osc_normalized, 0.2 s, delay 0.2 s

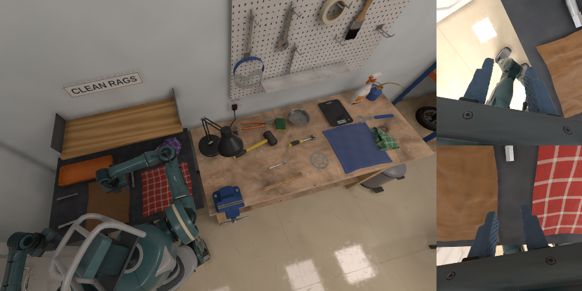R 414 -6 141, 0 1 -100, -15 -99 -1, 30. L 340 365 142, -1 0 -100, 51 -86 0, 40. Base. Camera -163 -303 1218, 41 -23 -88, -55 -83 -4

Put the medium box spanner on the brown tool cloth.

[0.095, -0.033, -0.104, 0.000, 0.007, -0.061, 0.46, 0.132, -0.010, -0.049, 0.007, 0.001, 0.195, 0.28, 0.000, 0.000, 0.000]
